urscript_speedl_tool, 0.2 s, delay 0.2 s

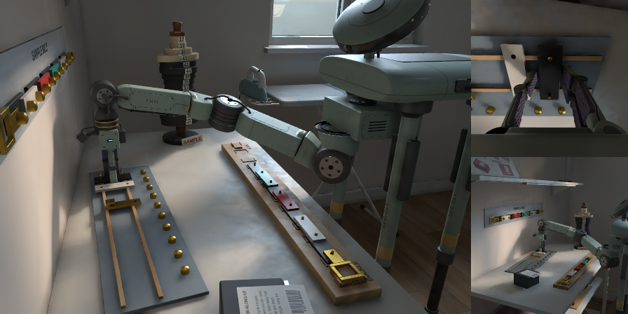R -363 480 1063, 0 100 0, -37 0 93, 46. Base. Camera 514, 1 37 93, 100 -2 0

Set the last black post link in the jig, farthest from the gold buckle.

speedl(in_tool([-0.001, 0.001, 0.002, 0.00, 0.00, 0.00]), a=5)
rq_move(176)
set_base([0.000, 0.000, 0.00])
